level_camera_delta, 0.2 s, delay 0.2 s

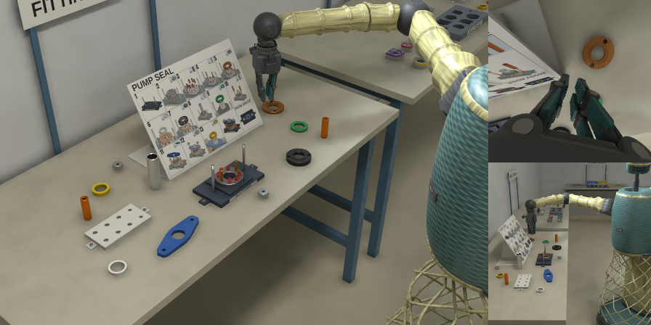R 70 1003 1781, 0 100 0, 96 0 27, 14. Base. Camera 1112, 0 58 81, 100 0 0

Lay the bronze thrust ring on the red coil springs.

R526546575501513500500 B500500500
